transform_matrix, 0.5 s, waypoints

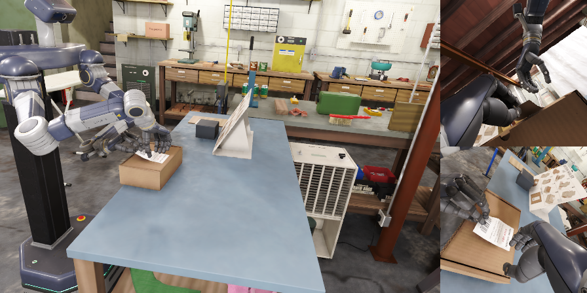R 568 -184 137, 0 0 -100, 18 98 0, 34, tips 15 22 124, 21 71 125, 4 71 125, -12 72 122, -28 74 110. L 483 -121 108, 95 0 -31, -31 1 -95, 0, tips 16 -40 124, 22 -50 125, 4 -51 125, -12 -47 121, -28 -49 109. Base. Camera 965 -1085 575, -15 91 -38, 98 19 7
right matrix: -0.984 0.177 0.001 0.568 0.177 0.984 0.004 -0.184 -0.001 0.004 -1.000 0.137; gripper: 0.034; thumb: 0.015 0.022 0.124; index: 0.021 0.071 0.125; middle: 0.004 0.071 0.125; ring: -0.012 0.072 0.122; little: -0.028 0.074 0.110
left matrix: -0.006 -0.311 0.950 0.483 -1.000 0.007 -0.004 -0.121 -0.005 -0.950 -0.311 0.108; gripper: 0.000; thumb: 0.016 -0.040 0.124; index: 0.022 -0.050 0.125; middle: 0.004 -0.051 0.125; ring: -0.012 -0.047 0.121; little: -0.028 -0.049 0.109
base: 0.000 0.000 0.000

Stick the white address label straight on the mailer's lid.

right matrix: -0.984 0.181 -0.006 0.567 0.181 0.984 0.005 -0.129 0.007 0.004 -1.000 0.127; little: -0.028 0.074 0.109
left matrix: 0.004 -0.315 0.949 0.481 -1.000 0.002 0.005 -0.121 -0.004 -0.949 -0.315 0.102; thumb: 0.020 -0.055 0.119; index: 0.020 -0.038 0.120; middle: 0.004 -0.046 0.123
